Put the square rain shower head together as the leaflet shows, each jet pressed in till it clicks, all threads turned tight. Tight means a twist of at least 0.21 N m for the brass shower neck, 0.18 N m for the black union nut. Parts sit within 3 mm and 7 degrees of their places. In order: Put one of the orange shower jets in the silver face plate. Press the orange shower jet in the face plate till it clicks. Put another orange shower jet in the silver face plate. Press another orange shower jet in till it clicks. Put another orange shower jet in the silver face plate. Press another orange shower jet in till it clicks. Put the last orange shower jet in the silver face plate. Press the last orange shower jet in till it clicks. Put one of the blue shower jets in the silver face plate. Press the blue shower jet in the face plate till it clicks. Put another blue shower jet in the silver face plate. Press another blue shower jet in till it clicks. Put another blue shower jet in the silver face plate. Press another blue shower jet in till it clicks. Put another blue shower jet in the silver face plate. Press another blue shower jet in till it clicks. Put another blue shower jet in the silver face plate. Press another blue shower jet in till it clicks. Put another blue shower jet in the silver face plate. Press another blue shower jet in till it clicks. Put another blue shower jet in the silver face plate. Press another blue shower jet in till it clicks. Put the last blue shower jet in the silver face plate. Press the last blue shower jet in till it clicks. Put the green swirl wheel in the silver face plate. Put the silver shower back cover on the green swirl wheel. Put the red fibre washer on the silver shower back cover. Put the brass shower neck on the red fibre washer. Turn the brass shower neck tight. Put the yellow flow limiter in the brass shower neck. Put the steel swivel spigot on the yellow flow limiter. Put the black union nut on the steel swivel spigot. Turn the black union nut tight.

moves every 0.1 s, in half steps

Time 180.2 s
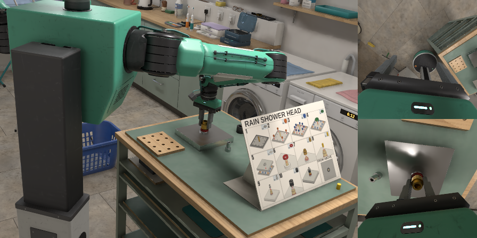C525 R541697663500600499428500569031e583604588 L398614711500600501597500474110e319571660

R500498498500612500500
R500498498500612500500
R500498498500612500500e497504505
R500498498500614500500
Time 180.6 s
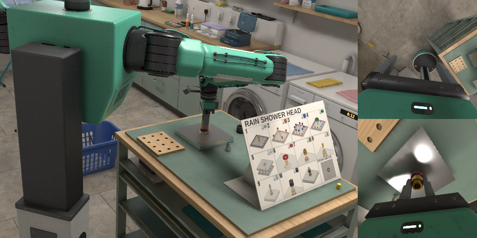C525 R541697663500600500501500600031e583605588 L398614711500600501597500474110e319571660

R499498496500614500500
R499498496498614500500
R499498496498612500500
R499498496500612500500
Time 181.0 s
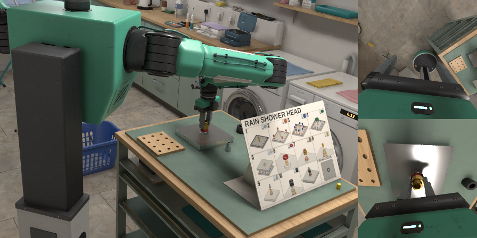C525 R541697663500600500574500567031e583607587 L398614711500600501597500474110e319571660

R499498496500612500500
R499498496500614500500e497508503
R499498496500614500500
R497498497500614500500
